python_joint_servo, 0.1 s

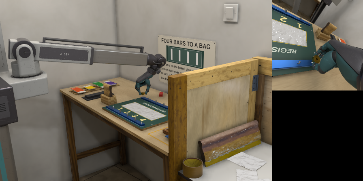R joints 11 79 318 14 -114 -156, 717 -102 55, 0 0 -100, -84 54 0, 21, tips 15 29 122, 23 66 123, 5 63 123, -8 29 64, -17 31 56. Torso joints 704. Base. Camera -360 -1633 645, 53 79 -29, 82 -57 -4
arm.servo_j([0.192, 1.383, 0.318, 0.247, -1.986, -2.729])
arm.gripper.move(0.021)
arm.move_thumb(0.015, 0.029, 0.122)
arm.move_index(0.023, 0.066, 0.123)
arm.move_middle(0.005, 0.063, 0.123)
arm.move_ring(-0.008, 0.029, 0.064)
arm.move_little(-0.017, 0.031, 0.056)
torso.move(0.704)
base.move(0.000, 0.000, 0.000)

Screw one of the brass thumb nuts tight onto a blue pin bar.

arm.servo_j([0.191, 1.380, 0.322, 0.247, -1.983, -2.728])
arm.gripper.move(0.006)
arm.move_thumb(0.017, 0.049, 0.115)
arm.move_index(0.023, 0.057, 0.120)
arm.move_middle(0.005, 0.052, 0.118)
arm.move_ring(-0.008, 0.029, 0.063)
arm.move_little(-0.016, 0.031, 0.057)
